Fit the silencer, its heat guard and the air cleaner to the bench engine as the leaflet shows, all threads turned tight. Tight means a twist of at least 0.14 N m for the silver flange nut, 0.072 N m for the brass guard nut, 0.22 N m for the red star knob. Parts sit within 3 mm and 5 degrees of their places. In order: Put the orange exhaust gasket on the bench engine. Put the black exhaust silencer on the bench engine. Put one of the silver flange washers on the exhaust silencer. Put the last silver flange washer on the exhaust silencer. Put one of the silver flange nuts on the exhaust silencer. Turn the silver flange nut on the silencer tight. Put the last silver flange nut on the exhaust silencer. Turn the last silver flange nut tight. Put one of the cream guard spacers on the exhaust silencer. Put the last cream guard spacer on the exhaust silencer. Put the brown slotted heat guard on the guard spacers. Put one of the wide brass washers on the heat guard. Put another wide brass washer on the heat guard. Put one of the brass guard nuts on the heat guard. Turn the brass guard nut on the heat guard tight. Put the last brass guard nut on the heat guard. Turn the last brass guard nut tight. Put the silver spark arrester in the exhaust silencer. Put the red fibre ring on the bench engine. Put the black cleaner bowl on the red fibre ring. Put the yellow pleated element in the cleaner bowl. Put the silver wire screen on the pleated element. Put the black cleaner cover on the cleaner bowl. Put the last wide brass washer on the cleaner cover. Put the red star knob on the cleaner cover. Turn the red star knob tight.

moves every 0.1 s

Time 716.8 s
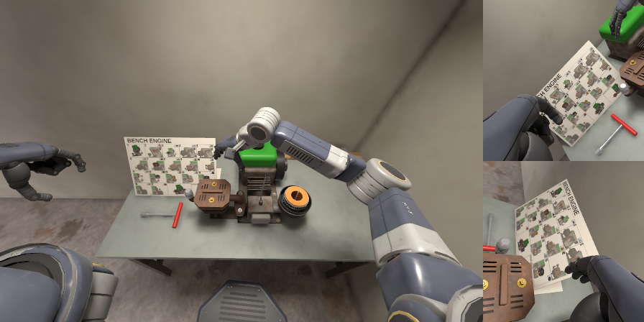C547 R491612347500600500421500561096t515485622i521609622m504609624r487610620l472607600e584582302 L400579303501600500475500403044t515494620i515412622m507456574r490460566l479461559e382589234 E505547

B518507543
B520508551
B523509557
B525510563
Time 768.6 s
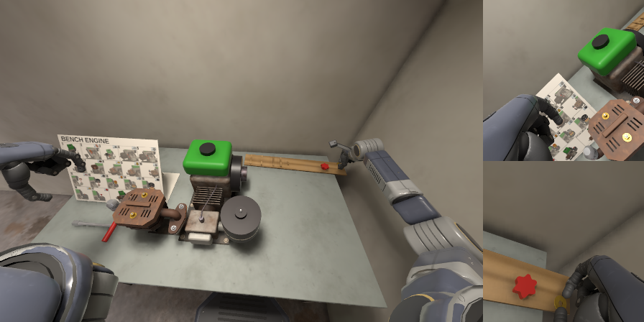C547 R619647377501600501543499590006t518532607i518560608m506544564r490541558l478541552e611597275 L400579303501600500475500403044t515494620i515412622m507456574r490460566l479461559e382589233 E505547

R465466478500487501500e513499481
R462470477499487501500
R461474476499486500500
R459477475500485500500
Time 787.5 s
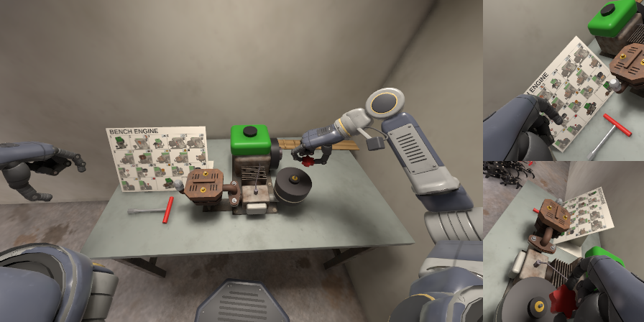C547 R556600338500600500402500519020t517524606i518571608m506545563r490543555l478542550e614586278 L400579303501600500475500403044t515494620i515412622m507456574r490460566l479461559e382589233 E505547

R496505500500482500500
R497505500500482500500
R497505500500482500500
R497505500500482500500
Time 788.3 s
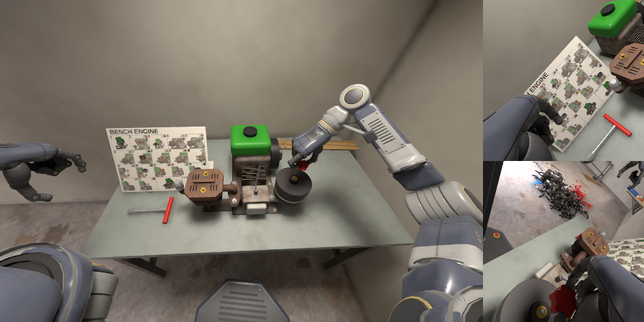C547 R553606339500600500407500464020t517524606i518571608m506545563r490543555l478542550e608580288 L400580303501600500475500403044t515494620i515412622m507456574r490460566l479461559e382589233 E505547

R498507500500483500500e493486511
R498508499500482500500e492484512
R498509499500482500500e493481510
R499509499500484500500e492487509
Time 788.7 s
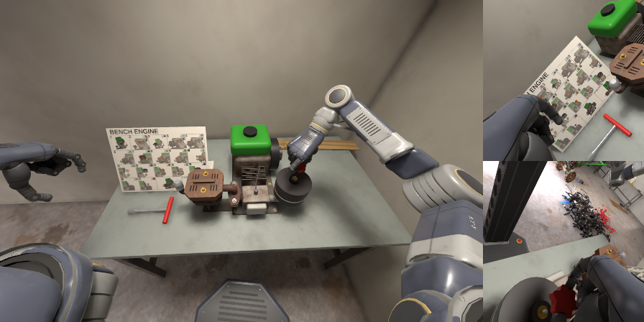C547 R552610339500600500420500439020t517524606i518571608m506545563r490543555l478542550e605572293 L400579303501600500475500403044t515494620i515412622m507456574r490460566l479461559e382589233 E505547

R500505499500490500500e493494507
hold
hold
hold
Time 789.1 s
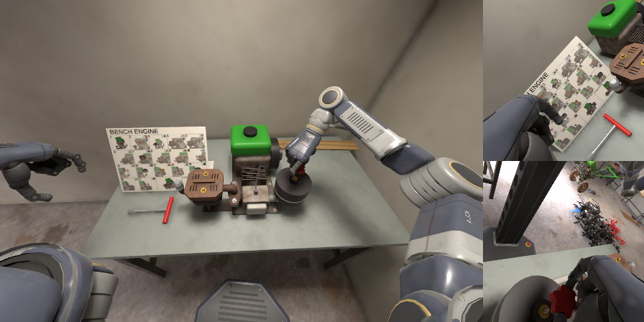C547 R552611339500600499426500433020t517524606i518571608m506545563r490543555l478542550e603571294 L400579303501600500475500403044t515494620i515412622m507456574r490460566l479461559e382589233 E505547

R501505500501500501500
R501511501
R501512500
R501510499
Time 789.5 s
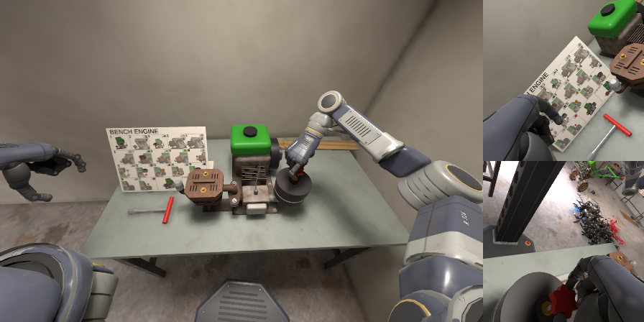C547 R552614340499600500426500433020t517524606i518571608m506545563r490543555l478542550e603573294 L400579303501600500475500403044t515494620i515412622m507456574r490460566l479461559e382589233 E505547

R501509499
R500507499t502511496i500489496
R500503499
hold
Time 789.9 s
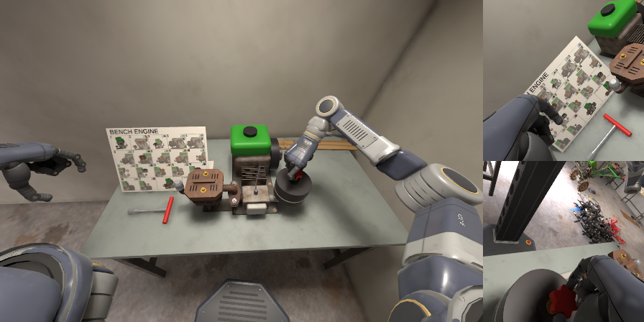C547 R552618340499600500426500433020t518524606i517571608m506545563r490543555l478542550e603575294 L400579303501600500475500403044t515494620i515412622m507456574r490460566l479461559e382589233 E505547

hold
R501500499500500499500
R501501499
R501502499
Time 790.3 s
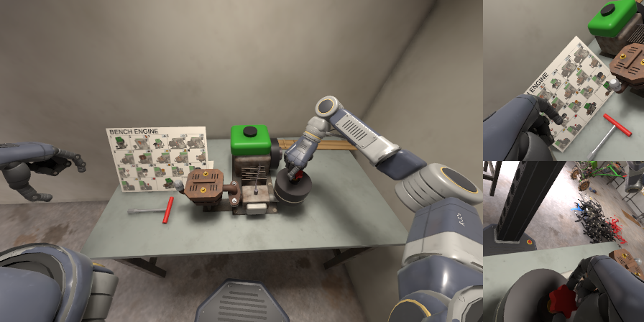C547 R552618340500600500426500433020t518524606i517571608m506545563r490543555l478542550e603575294 L400579303501600500475500403044t515494620i515412622m507456574r490460566l479461559e382589233 E505547

R501503499
R501503499
R501503499
hold
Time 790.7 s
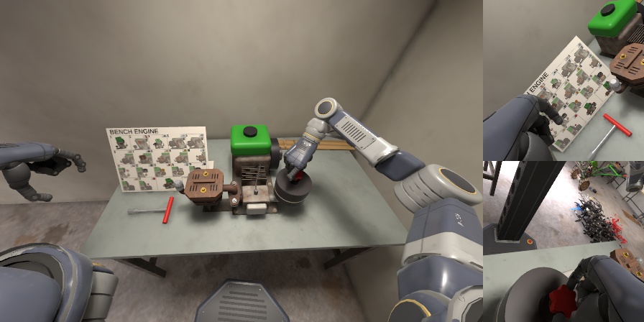C547 R552620340500600500426500433020t518524606i517571608m506545563r490543555l478542550e603576294 L400579303501600500475500403044t515494620i515412622m507456574r490460566l479461559e382589233 E505547

hold
R502500498500519500500e514503487
R502500498501538500500
R502500498501545500500e529511467
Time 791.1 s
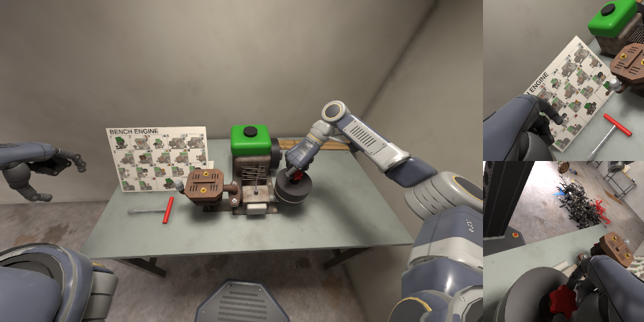C547 R552620340501600500414501449020t517524606i517571608m506545563r490543555l478542550e609577288 L400580303501600499475500403044t515494620i515412622m507456574r490460566l479461559e382589233 E505547

R502500498500546500500
R502500497500546501500e525507463
R502500497500546501500
R501500497500546500500e519498468
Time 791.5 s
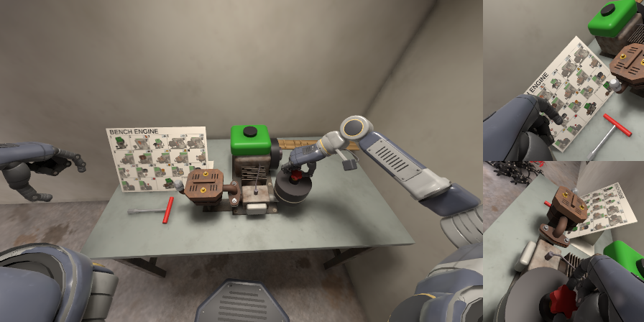C547 R553620340501600500403501524020t517524606i517571608m506545563r490543555l478542550e619580273 L400580303501600499475500403044t515494620i515412622m507456574r490460566l479461559e382589233 E505547

R501500496500546500500
R501500496500544500500
R500500496500542500500e505498490
R499500496500543500500e496518499
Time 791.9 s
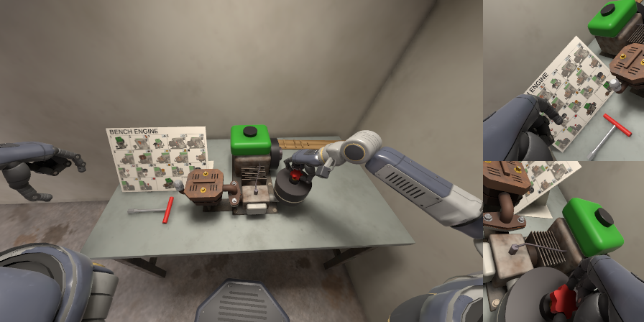C547 R553620339501600499433501574020t517524606i517572608m506545563r490543555l478542550e624578264 L400579303501600499475500403044t515494620i515412622m507456574r490460566l479461559e382589233 E505547

R499500496500544500500t501509497i502490497e492520508
R499499497501530500500t501504499i501496499e493510510
R499499497501512500500t500499500i500500501
Rt500498500i499502500
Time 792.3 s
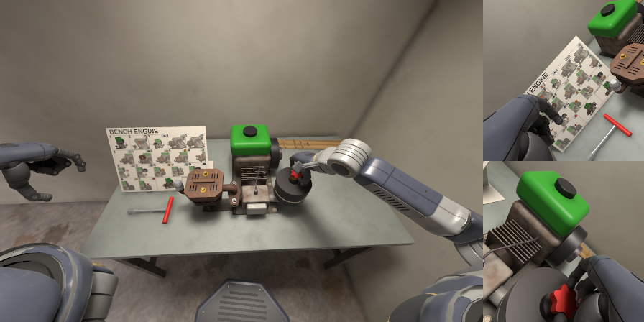C547 R553620339500600500478500598020t517524606i517572608m506545563r490543555l478542550e621583267 L400579303501600499475500403044t515494620i515412622m507456574r490460566l479461559e382589233 E505547

Rt500496500i499503499
Rt500495500i500503499
Rt499495501i499504500m500499504r500498504l501498503
Ri500503500m500498507l500499503
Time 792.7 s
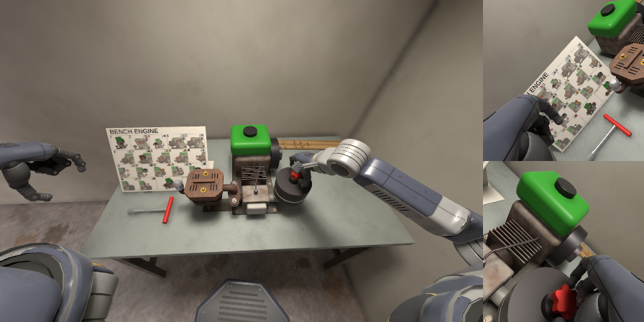C547 R553620339500600500478500598027t516519606i516577608m506545563r490543556l478542551e621584267 L400579303501600500475500403044t515494620i515412622m507456574r490460566l479461559e382589233 E505547

Rt500498501i500501500m500498507r500498507l501498506
Rm500499507r500500504l500499504
Rt500499500m500500505r500500504
Rr500500502l500500502
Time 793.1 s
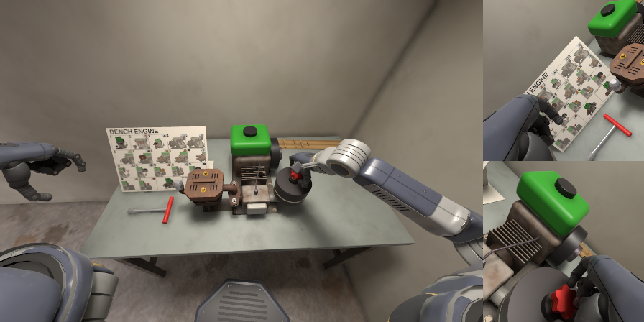C547 R553620339500600500478500598028t516517607i516578608m506543572r490541563l478540557e621583267 L400579303501600500475500403044t515494620i515412622m507456574r490460566l479461559e382589233 E505547

Rr500500502
Rr500500502l501500502
Rm500500501
Rr500499501
R500501499r500499501l500499501
hold
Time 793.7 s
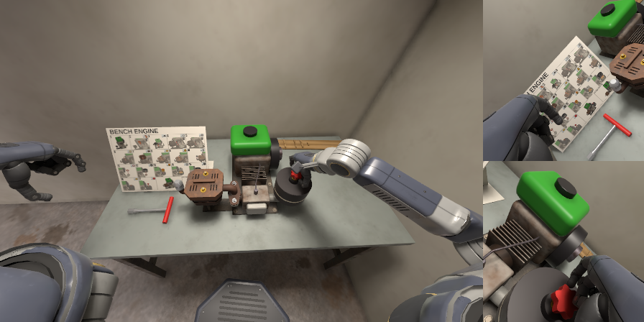C547 R553620339500600500478500598029t516517607i516578608m506543574r490540566l479539559e621584267 L400579303501600500475500403044t515494620i515412622m507456574r490460566l479461559e382589233 E505547

hold
hold
R501498500500497500500
R499496499500495500500
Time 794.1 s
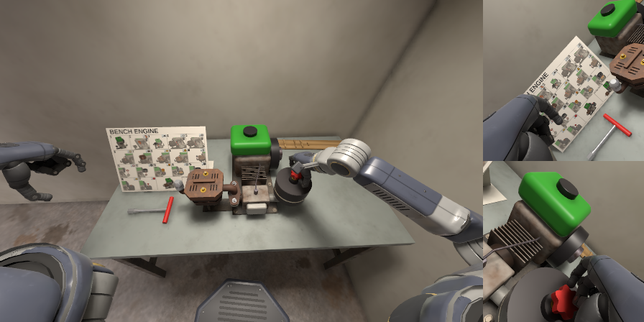C547 R553620339500600500476500597029t516517607i516578608m506543574r490540566l478539560e621584267 L400579303501600500475500403044t515494620i515412622m507456574r490460566l479461559e382589233 E505547

R490497489
R483499479
R491500484
R502500495
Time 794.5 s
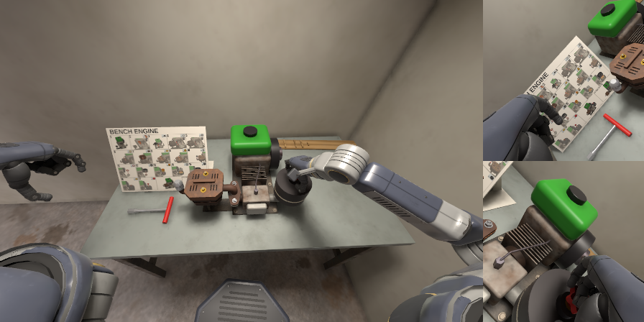C547 R548619333500600500474500597029t516517607i516578608m506543574r490540566l478539560e621584267 L400579303501600500475500403044t515494620i515412622m507456574r490460566l479461559e382589233 E505547

R509500505i500499500
R513500511e502495498
R518500510
R520500505
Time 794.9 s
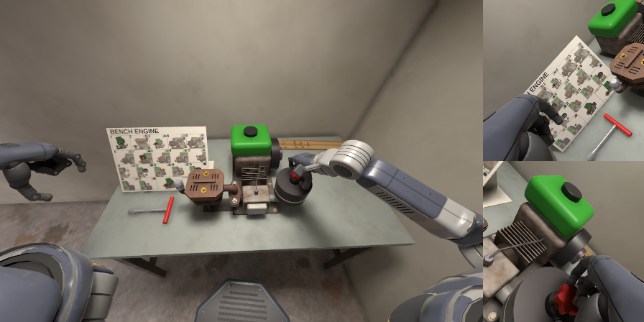C547 R553620337500600500474500596030t516517607i516580608m506543574r490540566l478539560e623583265 L400580303501600499475500403044t515494620i515412622m507456574r490460566l479461559e382589233 E505547

R520500498i499497500
R519499493
R515499494i499496499
R509500501i500495499
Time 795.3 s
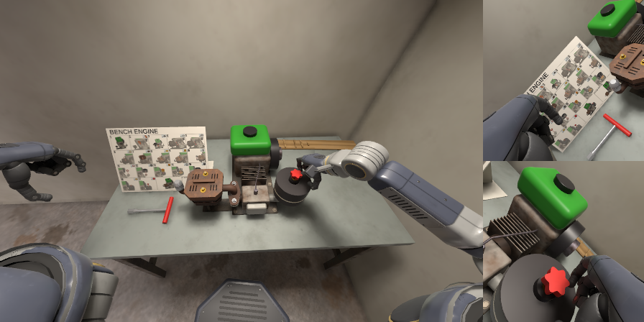C547 R560620336500600500474500597029t516517607i516578608m506543574r490540566l478539560e624584260 L400579303501600500475500403044t515494620i515412622m507456574r490460566l479461559e382589233 E505547

R501500518
R493500531i500499500
R490500522i500501500e492494523
R490499504i500502500
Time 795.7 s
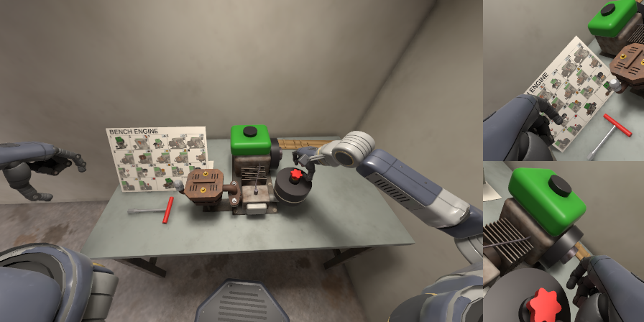C547 R557620345500600499474501597028t516517607i516576607m506543574r490540566l478539560e622583267 L400579303501600499475500403044t515494620i515412622m507456574r490460566l479461559e382589233 E505547

R491499491
R489499486500500500500
R485499488t503499500
R482499494t504500500
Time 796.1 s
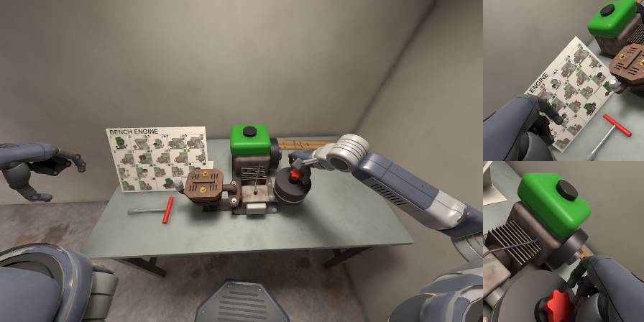C547 R552620341500600499474501597030t514516607i516577607m506543574r490540566l478539560e621583269 L400579303501600500475500403044t515494620i515412622m507456574r490460566l479461559e381589234 E505547

R482500500
R483500505t504501499
R487500504
R492499497t500501499
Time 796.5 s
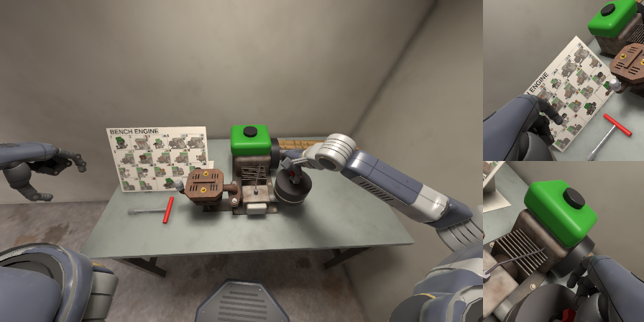C547 R546620342500600499474501597029t519516607i516577607m506543574r490540566l478539560e618583274 L400580303501600499475500403044t515494620i515412622m507456574r490460566l479461559e382589233 E505547

R500499481t499501499e506499491
R508499468t498500500e512501478
R511499476e511502479
R511500493
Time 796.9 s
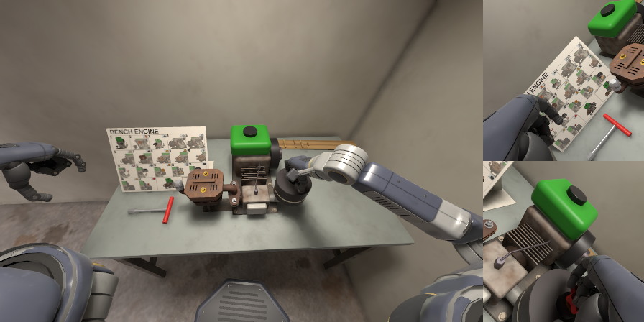C547 R548620333500600500474500597029t517517607i516577607m506543574r490540566l478539560e621583268 L400579303501600500475500403044t515494620i515412622m507456574r490460566l479461559e382589234 E505547

R510501506
R512501512
R517500510
R520500504i498500500
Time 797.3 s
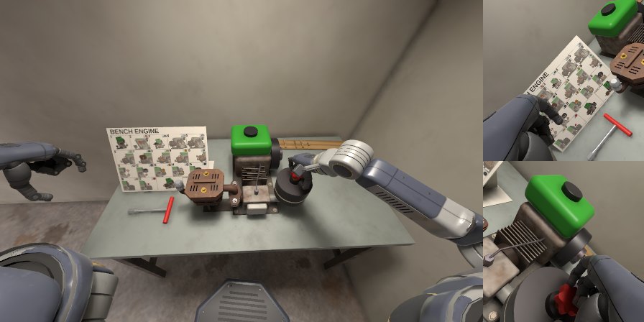C547 R553620337500600499474501596030t517517607i517579608m506543574r490540566l478539560e623583266 L400580303501600499475500403044t515494620i515412622m507456574r490460566l479461559e382589233 E505547

R521500498i498498500
R519500493i499497500
R514499495i500496500
R509499502i500496499e502498496
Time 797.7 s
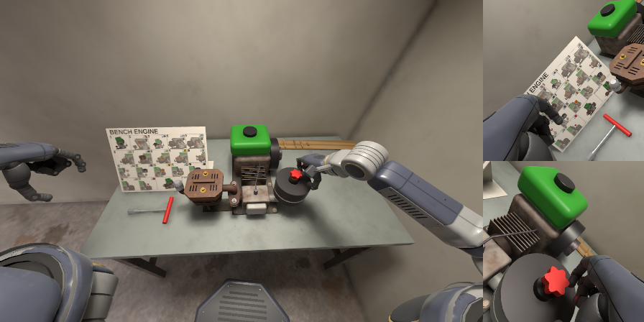C547 R559620336500600499474501597030t516517607i516579608m506543574r490540566l478539560e624584260 L400579303501600500475500403044t515494620i515412622m507456574r490460566l479461559e382589233 E505547

R500500518i500496499e497496513
R492500530i500499500e491495528
R490500522i500501500 L500500500
R491500505
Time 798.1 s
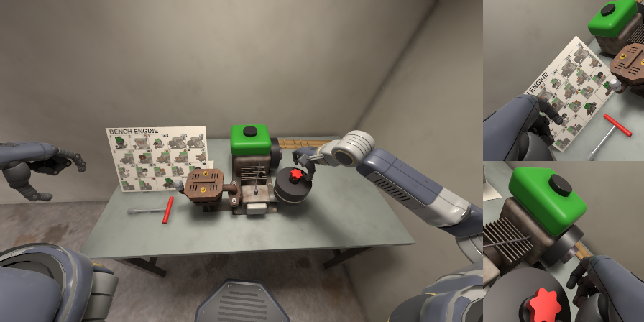C547 R557620345500600499474501597028t516517607i516576607m506543574r490540566l478539560e622582267 L400579303501600499475500403044t515494620i515412622m507456574r490460566l479461559e382588233 E505547

R491499492
R489499486
R485499488
R482499493
